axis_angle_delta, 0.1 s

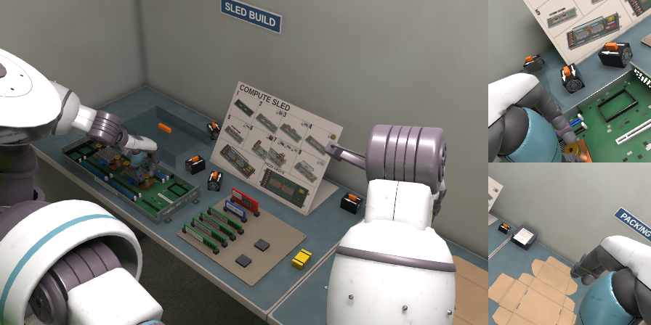R 429 -545 531, 0 0 -100, 100 0 0, 119, tips 21 -14 152, 30 130 154, 6 130 155. L 603 359 58, 0 0 -100, -100 -1 0, 5, tips 21 -40 154, 26 -76 155, 9 -56 91. Base. Camera -206 -756 1133, 60 52 -60, 67 -75 2

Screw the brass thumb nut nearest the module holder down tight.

right position: 0.0 0.0 0.0; thumb: 0.0 0.0 0.0; index: 0.0 0.0 0.0
left position: 0.0 0.0 0.0; rotation: -0.04 0.45 -0.89 0.1; gripper: 0.0; thumb: -0.5 -1.3 -0.3; index: 0.5 1.2 -0.4; middle: 0.0 0.0 0.0
base: 0.0 0.0 0.0
